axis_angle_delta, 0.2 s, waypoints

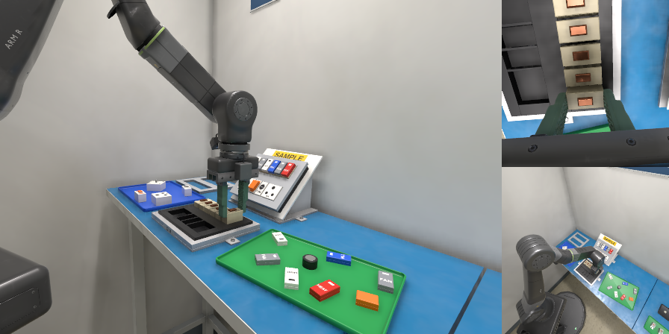R 441 -326 50, 0 0 -100, 90 -44 0, 43. Camera -59 -587 248, 90 40 -17, 41 -91 4

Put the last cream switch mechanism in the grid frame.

position: 0.0 0.0 -1.1; rotation: -0.58 -0.81 -0.08 0.1; gripper: 3.3
